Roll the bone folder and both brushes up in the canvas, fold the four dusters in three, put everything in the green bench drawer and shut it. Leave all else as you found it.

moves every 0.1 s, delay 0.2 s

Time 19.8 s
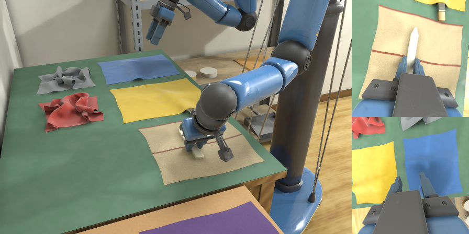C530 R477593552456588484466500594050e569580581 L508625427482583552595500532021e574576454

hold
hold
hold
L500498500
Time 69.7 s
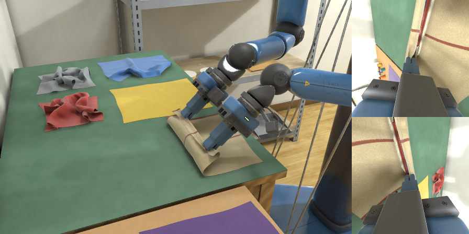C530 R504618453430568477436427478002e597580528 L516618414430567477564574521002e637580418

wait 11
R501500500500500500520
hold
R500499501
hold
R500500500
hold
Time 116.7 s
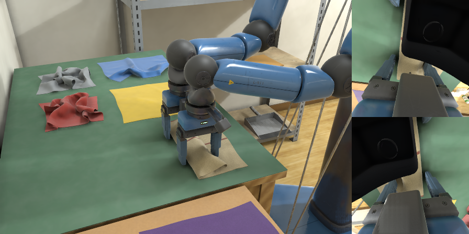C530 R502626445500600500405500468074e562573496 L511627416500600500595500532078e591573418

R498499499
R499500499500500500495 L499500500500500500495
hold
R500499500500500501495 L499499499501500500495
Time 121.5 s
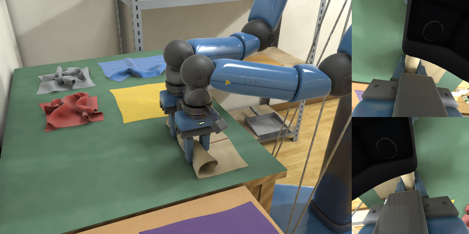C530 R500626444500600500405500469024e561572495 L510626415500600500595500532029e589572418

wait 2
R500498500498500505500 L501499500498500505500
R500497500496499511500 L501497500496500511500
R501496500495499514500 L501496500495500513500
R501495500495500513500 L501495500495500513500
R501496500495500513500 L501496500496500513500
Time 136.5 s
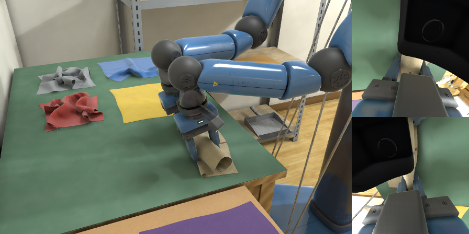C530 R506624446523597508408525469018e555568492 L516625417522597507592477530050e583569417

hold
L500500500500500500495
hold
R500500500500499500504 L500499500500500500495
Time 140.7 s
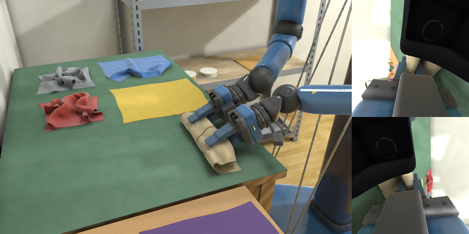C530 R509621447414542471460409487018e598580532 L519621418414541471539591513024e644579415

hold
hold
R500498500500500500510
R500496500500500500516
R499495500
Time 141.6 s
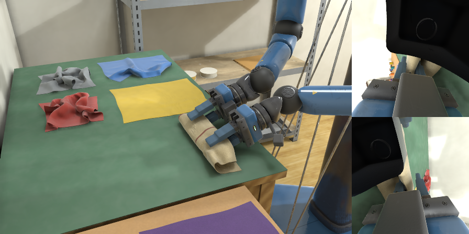C530 R509619447413541471462409487029e598580533 L519621418413541471539591513023e645579415

R512494505503500491513
R505500502504500488500
R500504500505500486500
R497504499506500485500
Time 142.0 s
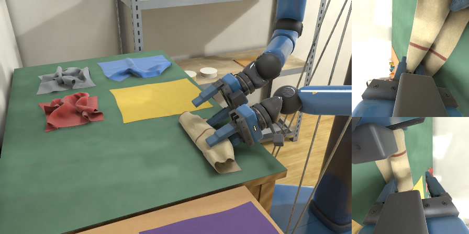C530 R516615450419551472451414484078e599579537 L519621418414541471539591513023e645579415

R497504499506500485505
R497505499505500485500
R497505499505500485500
R496505499506500484500
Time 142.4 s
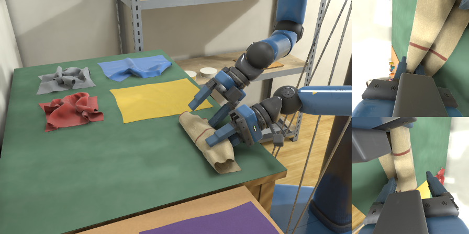C530 R515616450430568477436426478083e597580531 L519621418414541471539591513023e645579415

R497505499506500484500
R498505499505500485500
R498505499505500485503
R498505499506500485500
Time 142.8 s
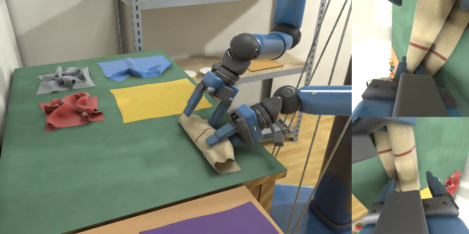C530 R514619449451585483419448472083e591581521 L519621418414541471539591513023e645579415

R498506499506500485500
R498506499505501485500
R498506500505501485500
R498506500506500485500
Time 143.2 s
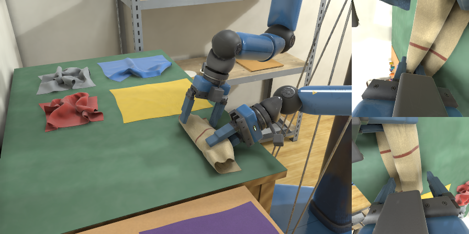C530 R513621449472595490410470469086e583580512 L519621418414541471539591513023e645579415

R499506500506500485495
R500503500504500489500
R501501500502500493495
R501500500502500495500
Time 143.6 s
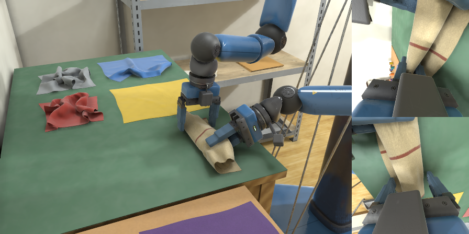C530 R512624449494600498405494468086e573577504 L519621418414541471539591513023e645579415

R500499500502500495500
R500499500501500495495
R501500500501500495500
R501500500502500495495
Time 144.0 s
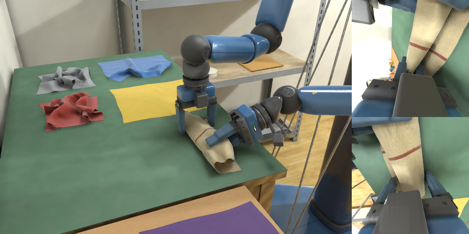C530 R512625449503600501405503468081e569576501 L519621418414541471539591513023e645579415

R501500500502500495500
R501499500502500496495
R501499501502500496500
R501500500502500495495
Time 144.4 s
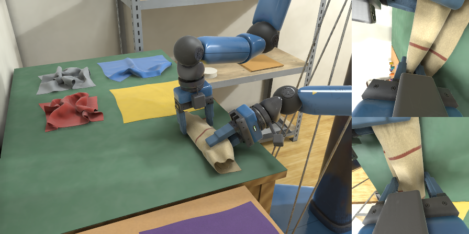C530 R513625449512599504406512468071e566575499 L519621418414541471539591513023e645579415

R501500500501500495500
R500499500501500495495
R500500501502500495500
R501500500501500497495
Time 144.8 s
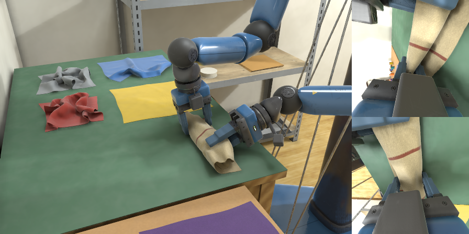C530 R513624449519598506407520468061e563573497 L519621418414541471539591513023e645579415

R501499500
R501499500500500500495
hold
R500500500500500500495 L500500500
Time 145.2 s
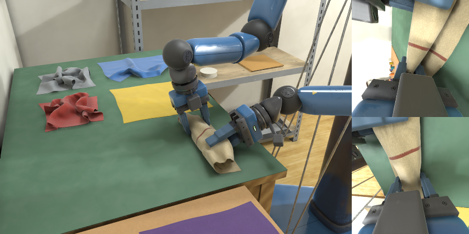C530 R513624449523597508408525469051e561572495 L518621418414541471539591513023e645579415

hold
R500500500500500500495
hold
R500500500500500500495
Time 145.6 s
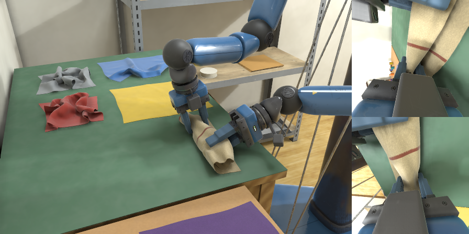C530 R513624449523597508408525469041e561572495 L519621418413541471539591513023e645579415

hold
hold
hold
R500500500500500500495
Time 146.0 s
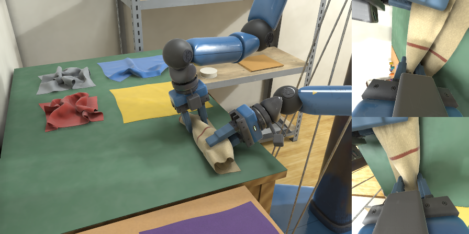C530 R513624449523597508408524469037e561572495 L519621418413541471539591513024e645579415

hold
R501501500500500500504
hold
R500501500
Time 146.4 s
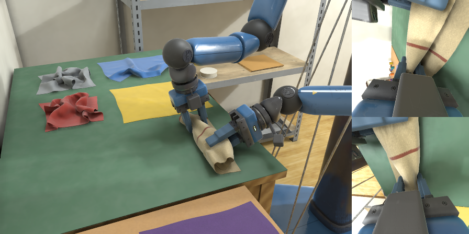C530 R513624449523597507408524469036e561572495 L519621418413541471539591513024e645579415

hold
L500500500500500500510
L499498500500500500508
L499496500499500500516
L499495500
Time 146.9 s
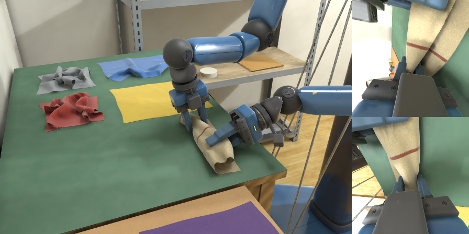C530 R513624449523597507408524469035e561572495 L519621418413541471539591513024e645579415

R500501500501500500504 L501495501500500500532
R500500500500500500504 L511492504501500497500
L520489507502500494540
L519490507502500493532
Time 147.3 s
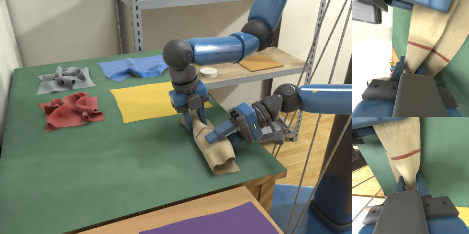C530 R513624449523597508408525469032e561572495 L519619418414541471539591513032e645579414

R501500500500500500504 L513494505503500492520
L506500502504500489500
L501503501505500486500
L498504500505500484500
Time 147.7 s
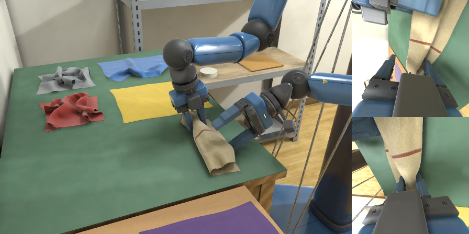C530 R513624449523597507408524469030e561572495 L526615421418551472548586516078e649578412

L497504499505500484505
L496504499505500485500
L496504499506500485500
L497504499506500485500
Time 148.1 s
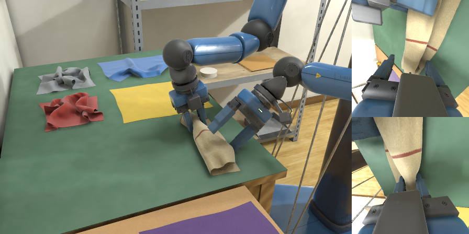C530 R513624449523597507408525469030e561572495 L526617421432569477566572522083e643579415

L497504499505500484500
L497505499505500484500
L498505499505499485500
L499505499505499485500
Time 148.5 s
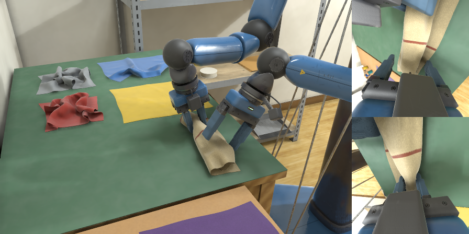C530 R513624449523597507408525469030e561572495 L524619421450585483581553526083e632581419

L498505499505500485500
L498506499506500484500
L498507500506500484500
L498507499505500485500
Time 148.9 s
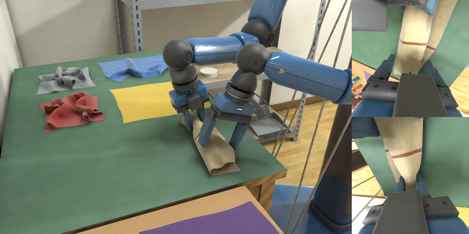C530 R513624449523597507408525469030e561572495 L523621420471595490590531530083e619580420

L499506499505500486495
L499503500504500489500
L500500500502500493495
L501500500501500495495
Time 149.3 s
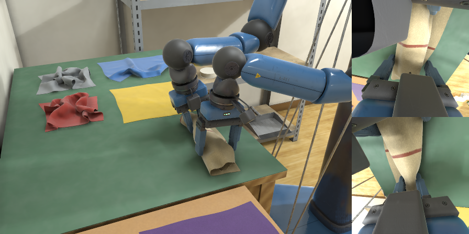C530 R513624449523597507408525469030e561572495 L523624420494600498595507532083e605578420

L501500500502500495500
L500500500502500495495
L499499499502500496495
L501500499502500495495
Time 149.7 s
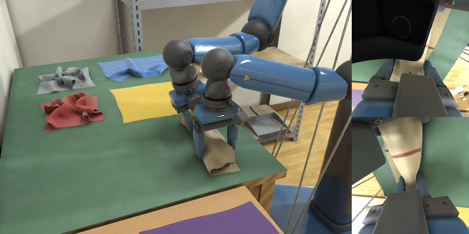C530 R513624449523597507408525469030e561572495 L523625420503600500595497532078e600576419

L501500500501500495495
L500500501501500495495
L500500500502500495495
L500499500502500495495
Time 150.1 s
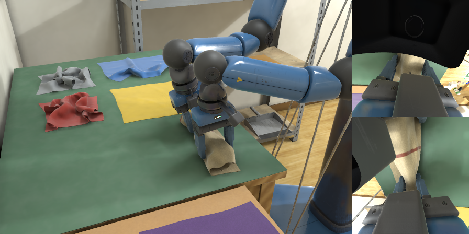C530 R513624449523597507408525469030e561572495 L523625420511599503594489531066e596575419

L501500500502500495495
L500500500502500495495
L500499500501500496495
L501499500501500497495
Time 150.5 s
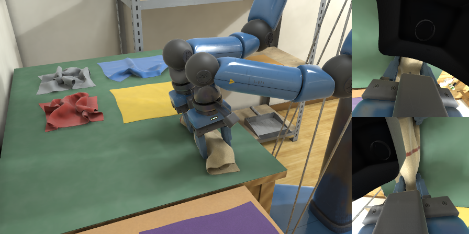C530 R513624449523597507408525469030e561572495 L523625420518598506593481531056e592573418

L500499500500500499495
L500500500500500500495
hold
L500500499500500500495
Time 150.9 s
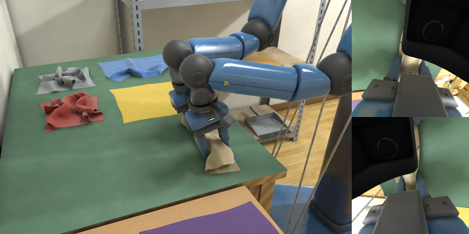C530 R513624449523597507408525469030e561572495 L523624420523597507592476531047e589572418

hold
L497500499500500500504
hold
R499501500500499501504
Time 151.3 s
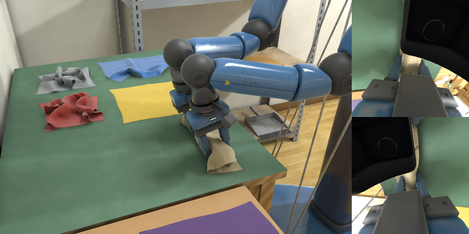C530 R514624449524597507408525469030e561572495 L523624420523597507592476531045e589572418

R500501501
L501500500500500501500
hold
L500500500500500500504
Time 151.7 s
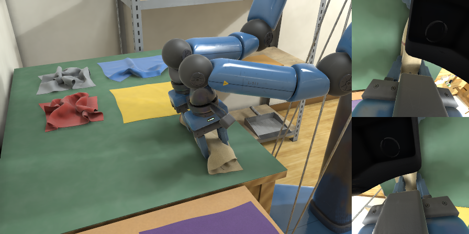C530 R513624449524597508408525469032e560572495 L522624420523597507592476531045e589572418

hold
hold
R500502500500500500504
hold
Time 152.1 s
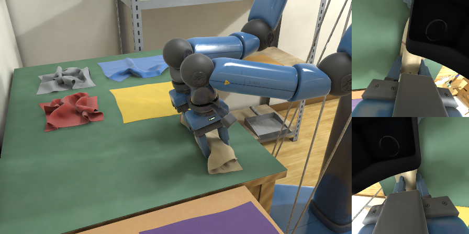C530 R513624449523597508408525468030e561572495 L523624420523597507592476531045e589572418

hold
hold
hold
hold
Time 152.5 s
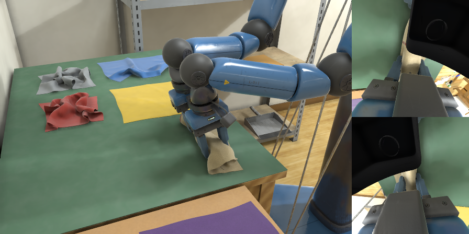C530 R513624449523597507408525469030e561572495 L522624420522597507592477531044e589572418

hold
R500502500501500500504
hold
R501502500500500500500
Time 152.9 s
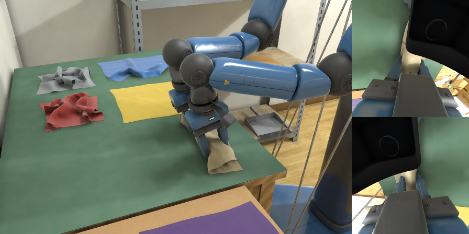C530 R513624449523597507408525468029e561572495 L522624420522597507592477531044e589572418

hold
hold
hold
hold
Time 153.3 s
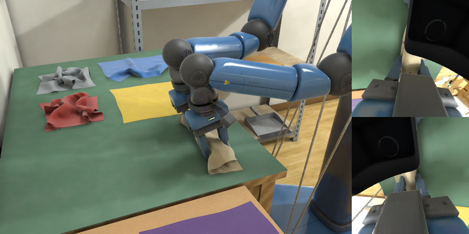C530 R513624449523597508408525469029e561572495 L523624420522597507592476531044e589572418

hold
hold
hold
hold
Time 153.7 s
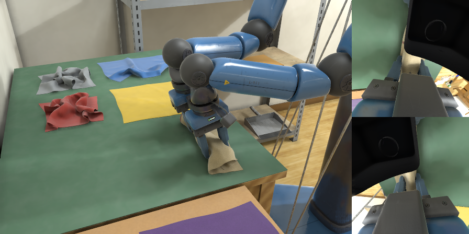C530 R513624449523597507408524469029e561572495 L523624420523597507592476531044e589572418

hold
hold
hold
hold
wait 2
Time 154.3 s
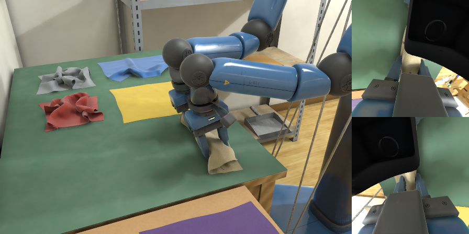C530 R513624449523597507408524469029e561572495 L523624420522597507592477531044e589572418

R500502500498500506500 L501501500499501505500
R500502500496500512500 L500501500497501511500
R501501500496500514500 L501501501496500513500
R500501500496501514500 L501500501495500514500
R499501499495500514500 L499499501495501514500
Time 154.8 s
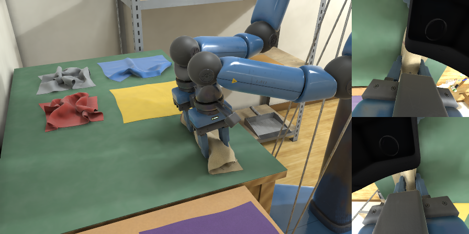C530 R513624449512599504406513468029e564574498 L522624420512599504594487531044e593574418

R499500499495500514500 L499499500496501513500
R499500499495500514500 L499498501496500513500
R498499499495500515500 L499498501495500514500
R499498499495500515500 L499498500495501514500
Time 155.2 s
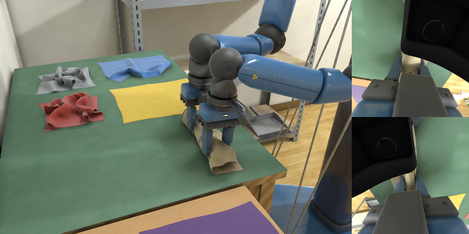C530 R513624449495600498405494468028e573578504 L522624420494600498595506532044e605578420

R499498499495500514500 L499498500496501514500
R499498500495500514500 L499497500496500514500
R499497500495500514500 L499497500495500513500
R499497500495500514500 L499498500495500513500
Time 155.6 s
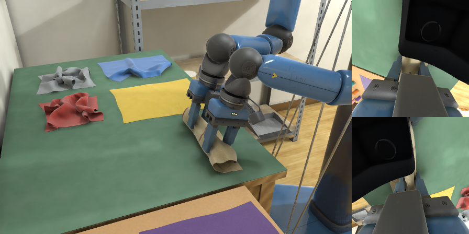C530 R512623448471595491410470470029e582580511 L522623420471595491590530530044e616580420

R499497500495500514500 L500497500495500514500
R500497499495500514500 L500497499495500514500
R500497499495500514504 L500497500495500514504
R499497500495500514500 L499498500495500514500
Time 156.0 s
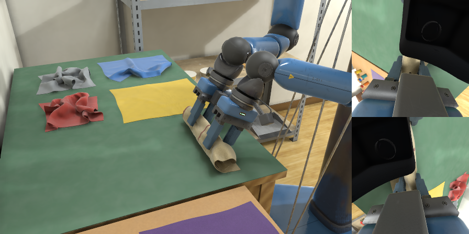C530 R512622448452586484418450473029e589581518 L521622420452586484582550527043e627581419

R499497500495500514500 L499498500495500514500
R499498500495500514500 L500498500495500514500
R500498500495500515500 L500497500495500513500
R500497500495500515500 L500497500495500513504
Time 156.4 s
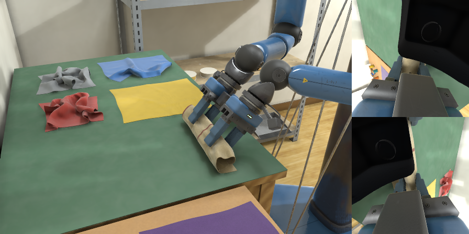C530 R511621448436574479430432477030e594581525 L521621419435573478569568523042e637580418

R500497500495500514500 L500498500496500514500
R500498500495500514500 L501499500496500514500
R500498500495500514504 L501498500495500513500
R500498500495500514500 L501498500495500513500
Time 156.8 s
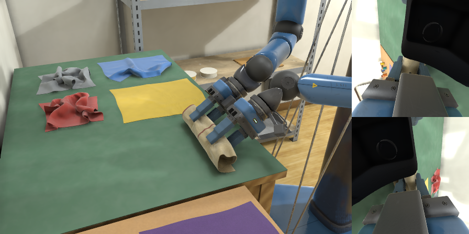C530 R511620448422557474446418482031e597580531 L521620419422556474553583518042e644579415

R501498501495500513500 L500498500495501513500
R501499500497500508495 L500499500497500508504
L500499500499500503500
R499500500500500501495
